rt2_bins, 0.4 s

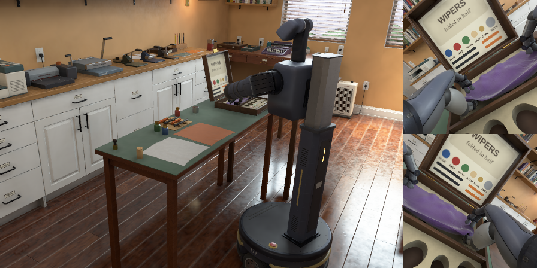R 695 -327 818, 33 22 -92, 86 34 39, 24, tips 15 27 124, 24 67 125, 6 66 125, -10 41 66, -21 39 60. L 629 -141 816, 40 3 -92, -88 -28 -39, 25, tips 15 -27 124, 23 -67 125, 7 -66 125, -10 -40 66, -21 -39 60. Base. Camera -1050 1497 1510, 72 -59 -37, -62 -78 3

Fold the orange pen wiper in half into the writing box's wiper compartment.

0 123 128 134 128 128 130 186 128 128 128 128 128 128 128 129 128 128 128 128 128 128 128 123 125 136 130 128 128 185 128 129 128 128 128 128 128 127 128 128 128 128 128 128 128 128 128 128
